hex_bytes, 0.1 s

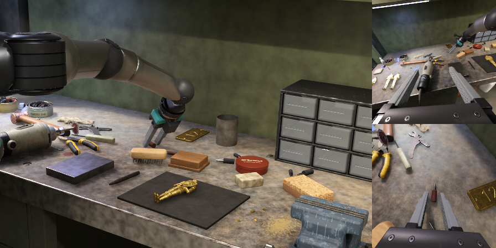R -83 517 1456, -35 79 50, 82 0 57, 30. L -505 297 1195, 58 36 73, 78 2 -63, 80. Camera 1383, 1 30 95, 100 -3 0

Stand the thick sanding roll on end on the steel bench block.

801800800800800800A12800800800800800800000
